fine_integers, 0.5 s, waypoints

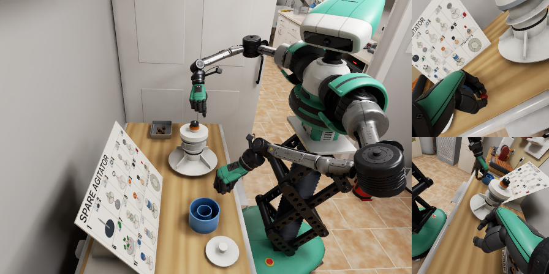R 450 -190 139, -21 4 -98, 17 99 0, 8, tips 15 30 124, 15 63 125, 6 43 74, -10 40 66, -22 39 60. L 404 238 63, 0 1 -100, -100 -1 0, 8, tips 15 -33 125, 24 -57 125, 6 -54 125, -10 -41 59, -22 -41 53. Base. Camera 570 923 751, -10 -83 -56, -99 8 6
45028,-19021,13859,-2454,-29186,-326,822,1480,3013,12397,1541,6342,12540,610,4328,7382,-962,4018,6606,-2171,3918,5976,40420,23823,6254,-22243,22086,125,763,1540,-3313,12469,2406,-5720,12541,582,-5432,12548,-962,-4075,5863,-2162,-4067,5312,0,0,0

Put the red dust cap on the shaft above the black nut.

45024,-19023,13855,-2454,-29187,-329,828,1478,3005,12399,1457,6383,12519,604,4323,7386,-962,4021,6583,-2159,3917,5984,42353,20093,15600,-22226,22087,120,0,1640,-4213,12269,2292,-5290,12448,622,-5082,12383,-1058,-4247,5691,-2160,-4164,5235,-1,2,0
